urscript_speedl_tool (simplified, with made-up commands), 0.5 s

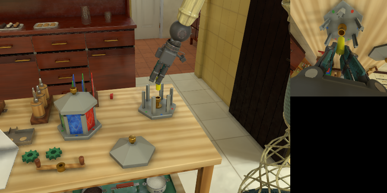R 48 473 996, -40 91 3, -9 0 -100, 21. Camera 641, 0 50 87, 100 0 0

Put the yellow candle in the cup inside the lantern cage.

speedl(in_tool([0.032, -0.005, 0.072, -0.02, -0.01, 0.01]), a=5)
rq_move(219)
